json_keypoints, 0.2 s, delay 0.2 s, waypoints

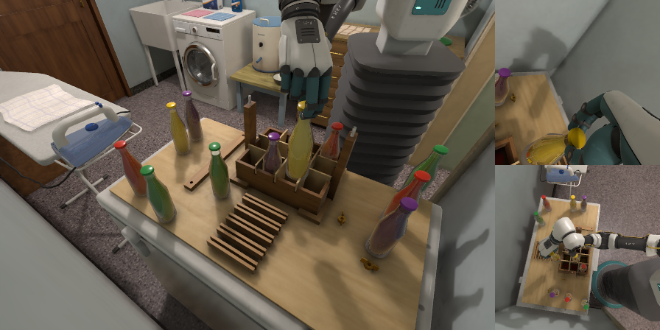R 529 -322 1194, 2 0 -100, 96 27 1, 18, tips 14 29 124, 24 61 125, 6 62 126, -10 43 56, -22 41 51. Base. Camera 922 -351 1425, -70 -15 -70, -18 98 -3
{"arm": {"points": [527.7, -321.9, 1313.7, 511.4, -327.2, 1193.4, 547.6, -317.2, 1193.9], "thumb": [14.4, 28.9, 123.7], "index": [23.6, 60.9, 125.1], "middle": [6.4, 62.1, 125.7], "ring": [-9.9, 43.1, 55.8], "little": [-21.6, 41.3, 51.2]}, "base": [0.0, 0.0, 0.000]}

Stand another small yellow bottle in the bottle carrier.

{"arm": {"points": [465.3, -328.6, 1288.7, 453.5, -332.3, 1168.7, 475.9, -326.1, 1168.6], "thumb": [15.8, 45.6, 118.7], "index": [22.7, 53.8, 123.4], "middle": [6.2, 52.6, 121.7], "ring": [-10.2, 42.7, 55.6], "little": [-20.9, 40.6, 51.4]}, "base": [0.1, 0.1, 0.000]}
